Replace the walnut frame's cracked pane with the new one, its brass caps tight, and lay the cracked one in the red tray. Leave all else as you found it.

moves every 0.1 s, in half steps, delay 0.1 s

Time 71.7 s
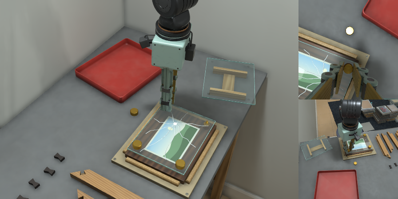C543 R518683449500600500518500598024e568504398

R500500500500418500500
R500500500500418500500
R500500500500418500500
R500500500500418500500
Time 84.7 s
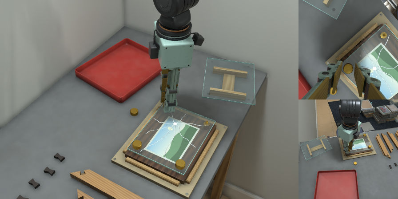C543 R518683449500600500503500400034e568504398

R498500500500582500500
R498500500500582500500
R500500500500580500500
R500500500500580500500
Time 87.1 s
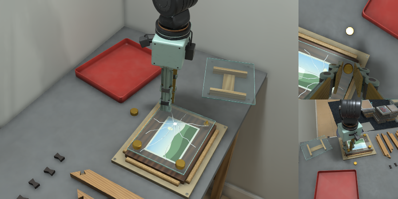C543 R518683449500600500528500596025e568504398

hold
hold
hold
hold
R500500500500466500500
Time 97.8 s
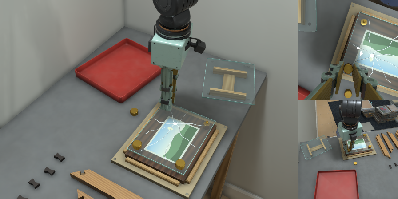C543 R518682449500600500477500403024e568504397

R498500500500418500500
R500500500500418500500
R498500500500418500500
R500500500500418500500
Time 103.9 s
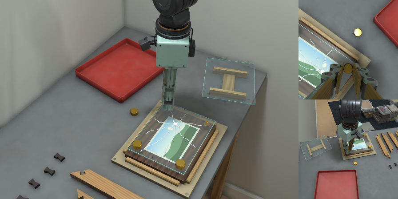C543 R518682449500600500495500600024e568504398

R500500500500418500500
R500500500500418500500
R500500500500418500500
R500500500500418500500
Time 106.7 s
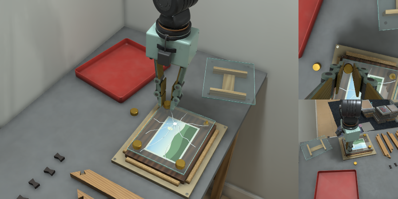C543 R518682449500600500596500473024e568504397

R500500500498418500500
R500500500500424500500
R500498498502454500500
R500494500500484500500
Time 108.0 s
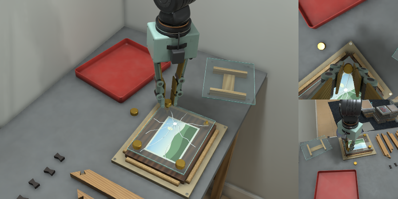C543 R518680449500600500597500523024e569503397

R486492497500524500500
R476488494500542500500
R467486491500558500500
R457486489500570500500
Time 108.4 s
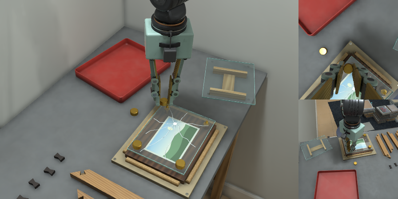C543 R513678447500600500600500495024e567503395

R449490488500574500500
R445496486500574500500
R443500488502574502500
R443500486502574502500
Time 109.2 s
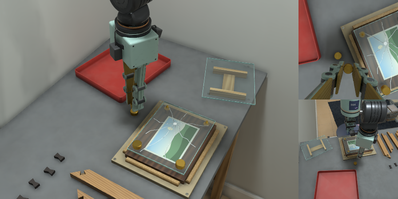C543 R491679442501600500537499407024e555510390

R474538494502578502500
R478542494502578502500
R482540495502578502500
R488540497500576502500
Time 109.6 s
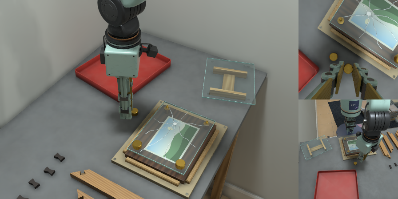C543 R487686441501600500487500401024e551515391

R494534500500568502500
R498528500500558502500
R500522498502540502500
R500518500502524500500
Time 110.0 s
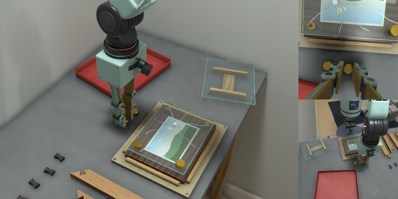C543 R486694441500600500441500420024e548521393

R500508500500510500500
R500504500500504500520
hold
hold
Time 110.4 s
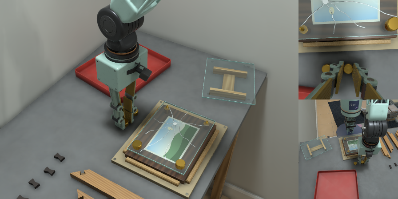C543 R486695441500600500436500423027e547522393

hold
R500500500
hold
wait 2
R500498500500504500500
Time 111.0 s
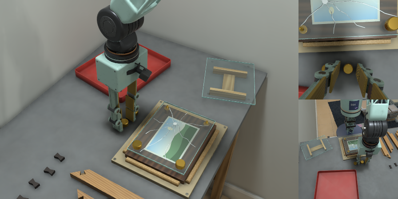C543 R486695441500600500436500423044e547522393

R500494500500510500500
R500482498500526500500
R502470496500544500500
R507454492500560500500
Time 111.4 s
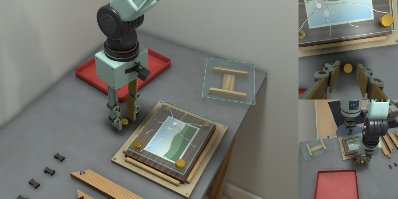C543 R486693441500600500426500432044e547521392

R513446487500572500500
R518442477498580500500
R526444468498582500500
R537458457498580498500
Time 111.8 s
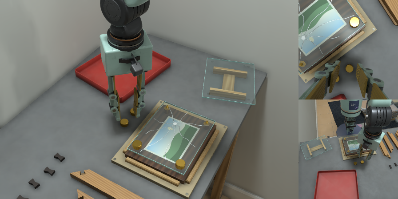C543 R490680436499600501401499488044e554509387

R546474443498580498500
R553490434498580498500
R557496430498578498500
R560498428498576498500
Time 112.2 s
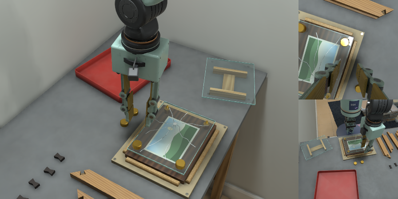C543 R499677425499600501408499540044e558501381

R560500428496576498500
R560500428496578498500
R559500430496578498500
R559502430496576498500
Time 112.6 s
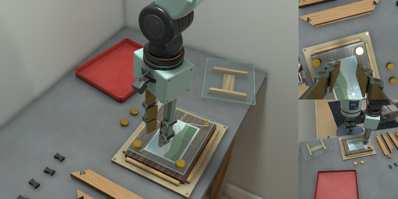C543 R513676407499600501451498587044e564490372

R557504432496574498500
R546504443496566496500
R535506457496554496500
R520504475498534498500
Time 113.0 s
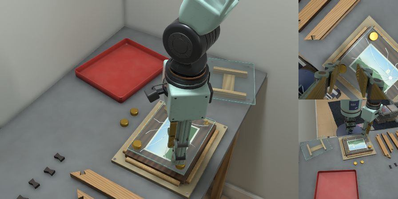C543 R523677395499600501498499600044e566486367

R511502487498516498500
hold
R500502500
hold
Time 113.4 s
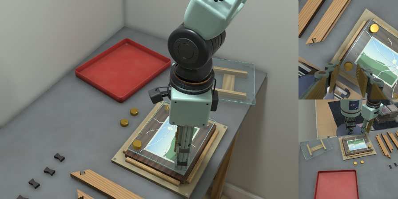C543 R524678393500600501506499600044e566485366

hold
R500502500
R502506500
R502514500
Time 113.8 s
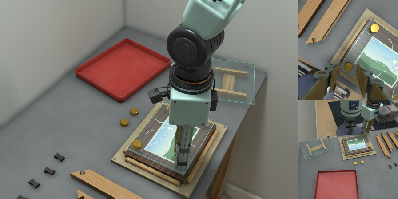C543 R525678394500600500505500600044e565486367

R502520500
R500522500
R500518500
R500512500
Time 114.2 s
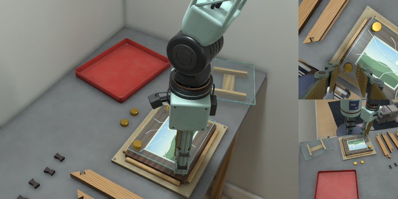C543 R525682394500600500505500600044e563489369

R500506500500500500460
R500500500500500500460
R500500500500500500460
R500500500500500500470
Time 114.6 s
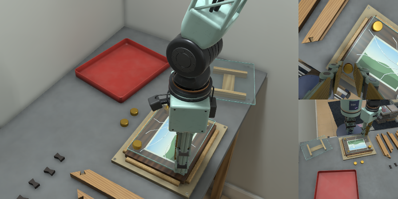C543 R525683394500600500505500600025e562490369

hold
hold
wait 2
R500500500500466500500
R500500500500432500500
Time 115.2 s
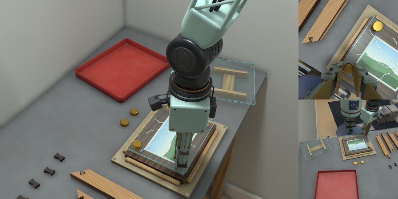C543 R525683394500600500503500600024e562490369

R500500500500418500500
R500500500500418500500
R500500500500418500500
R500500500500418500500
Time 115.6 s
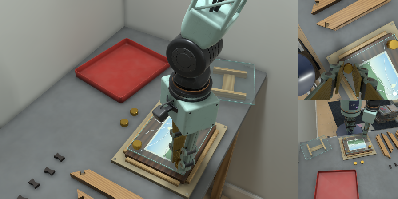C543 R525683394500600500452500588024e562489369

R500500500500418500500
R500500500500418500500
R500500500500418500500
R500500500500418500500
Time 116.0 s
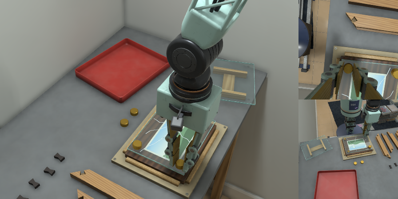C543 R525683394500600500407500537024e562489369

R500500500498418500500
R500500500498418500500
R500500500500418500500
R500500500502418500500
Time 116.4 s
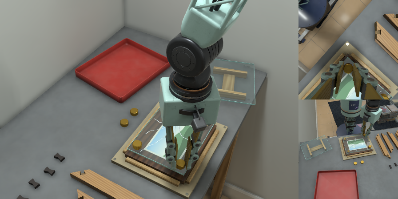C543 R525683394500600499403500477024e562490369

R500500500502418500500
R500500500498418500500
R500500500498418500500
R500500500500418500500
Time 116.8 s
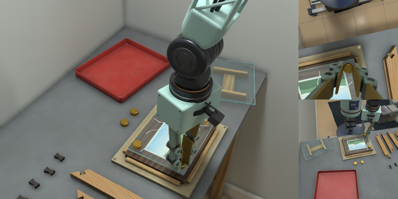C543 R525683394500600500429500430024e563489369

R500500500502418500500
R500500500500418500500
R500500500500418500500
R500500500500418500500
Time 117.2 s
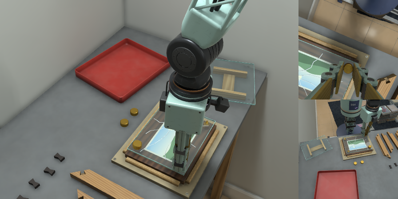C543 R525683393500600500490500400024e562489369

R500500500500418500500
R500500500500418500500
R500500500500418500500
R500500500500418500500
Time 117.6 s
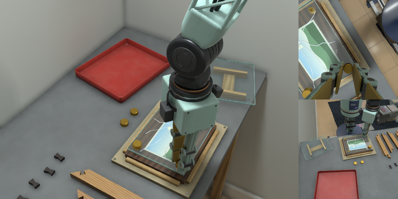C543 R525683393500600500550500413024e563489369

R500500500500418500500
R500500500500418500500
R500500500500418500500
R500500500500420500500
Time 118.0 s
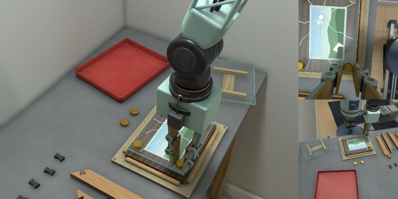C543 R525683393500600500587500451024e563489369

R500500500500420500500
R500500500500418500500
R500500500500418500500
R500500500500422500510
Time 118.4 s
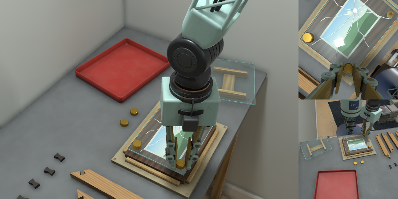C543 R525683393500600500598500517024e563489369

R500500500500452500509
R500500500500484500500
hold
hold
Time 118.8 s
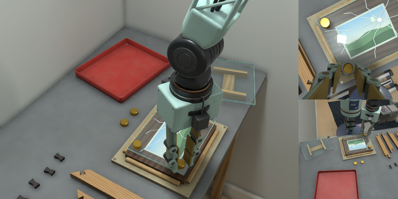C543 R525683393500600500589500545034e563489369

hold
R500500500500534500500
R500500500500568500500
R500500500500582500500
R500500500500582500500
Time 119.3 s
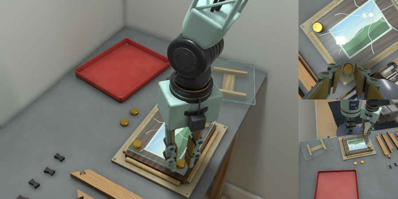C543 R525683393500600500599500515034e563489369

R500500500500582500500
R500500500500582500500
R500500500500582500500
R500500500500582500500
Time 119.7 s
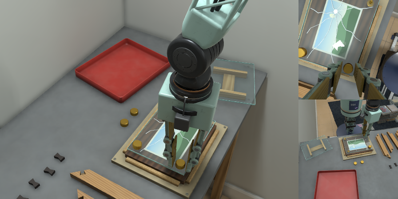C543 R525683393500600500592500462034e563489369

R500500500500582500500
R500500500500582500500
R500500500500582500500
R500500500500582500500
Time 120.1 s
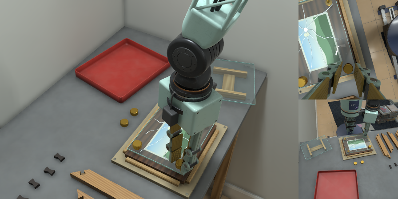C543 R525683393500600500546500411034e563489369

R500500500500582500500
R500500500500582500500
R500500500500582500500
R500500500500582500500
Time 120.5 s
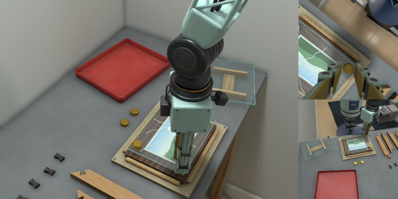C543 R525683393500600500486500401034e563489369

R500500500500582500500
R500500500500582500500
R500500500500582500500
R498500500500582500500
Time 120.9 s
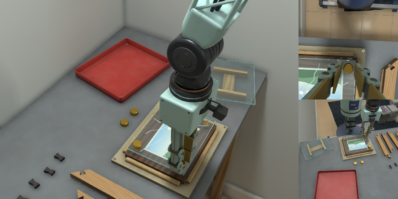C543 R525683394500600500437500422034e563489369

R498500500500582500500
R500500500500582500500
R502500500500582500500
R500500500500582500500
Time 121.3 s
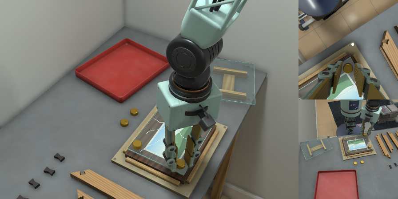C543 R525683393500600500402500480034e563489369

R500500500500580500500
R500500500500580500500
R500500500500582500500
R500500500500582500500
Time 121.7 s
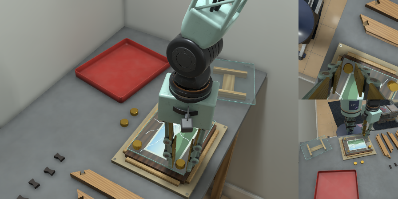C543 R525683394500600500408500540034e563489369

R500500500500582500500
R500500500500582500500
R500500500500582500500
R500500500500582500500
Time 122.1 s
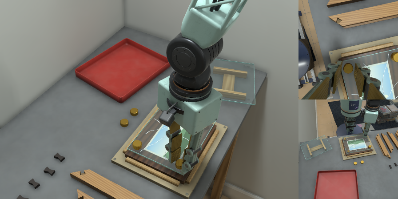C543 R525683394500600500442500582034e563489369

R500500500500582500500
R500500500500576500466
R500500500500548500500
hold
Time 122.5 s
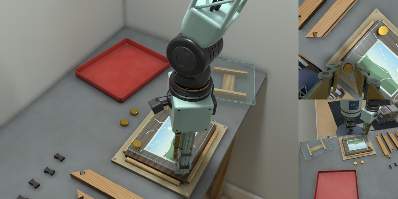C543 R525683394500600500503500600030e563489369

hold
hold
hold
hold
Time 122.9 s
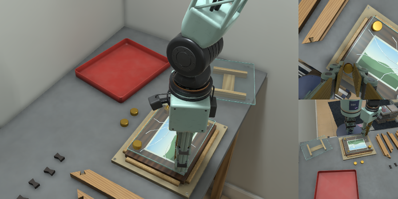C543 R525683394500600500506500600024e563489369

hold
R500500500502466500500
R500500500500432500500
R500500500500418500500
R500500500500418500500
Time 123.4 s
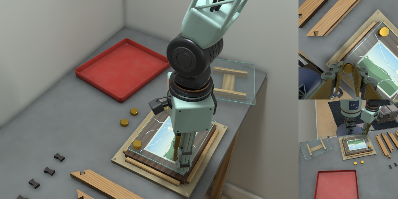C543 R525683394500600500481500598024e563489369

R500500500500418500500
R500500500500418500500
R500500500500418500500
R500500500500418500500
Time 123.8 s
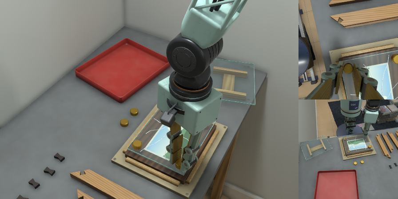C543 R525683394500600500423500563024e563489369

R500500500500418500500
R500500500500418500500
R500500500500418500500
R500500500500418500500
